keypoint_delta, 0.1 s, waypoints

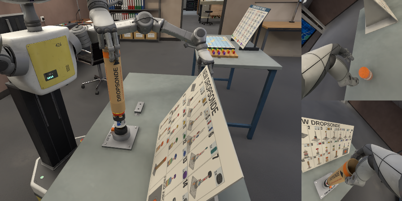R -137 187 620, 0 100 -1, 35 -1 -93, 50, tips 13 16 134, 26 82 135, 7 82 135, -11 47 60. L 302 431 995, 1 100 0, -36 0 93, 62, tips 12 -12 133, 26 -90 135, 7 -90 136, -11 -43 71. Base. Camera 566, -1 52 86, 100 1 0

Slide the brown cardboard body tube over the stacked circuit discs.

R500506499506499487495500517t498523496i499488498m500489497r500500500 L501500501497501503499500494t500500500i500500500m500500499r500500500 B500500500
